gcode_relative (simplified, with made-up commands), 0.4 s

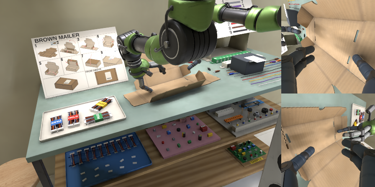R 487 2 116, -3 70 -71, -2 71 70, 60, tips 0 -39 145, 12 38 146, -12 38 146. L 490 145 68, 18 -76 -63, -4 63 -77, 85, tips 0 64 144, 12 -38 146, -12 -38 146. Base. Camera -289 479 443, 84 -27 -47, -34 -94 -8

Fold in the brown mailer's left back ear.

T1 G91 G1 X6.1 Y19.6 Z-53.6 A-0.1 B-0.2 C0.1 S60.1
T2 G91 G1 X42.1 Y60.1 Z-5.5 A-2.6 B-7.0 C-1.4 S61.0
T2 M100 (thumb) 0.0 -21.9 1.5
